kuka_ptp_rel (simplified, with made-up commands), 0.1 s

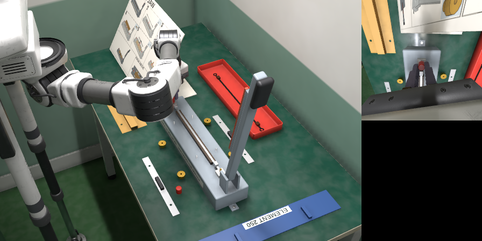R joints 52 104 -94 129 -81 77 142, 604 79 97, 0 1 -100, 92 40 0, 16. Torso joints 575. Base. Camera 359 -1028 1055, 17 71 -69, 96 -27 -3

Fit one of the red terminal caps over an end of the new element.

PTP_REL {A1 -0.16, A2 -0.25, A3 -0.56, A4 -0.11, A5 -0.47, A6 -0.24, A7 0.02}
GRIP(8.7)
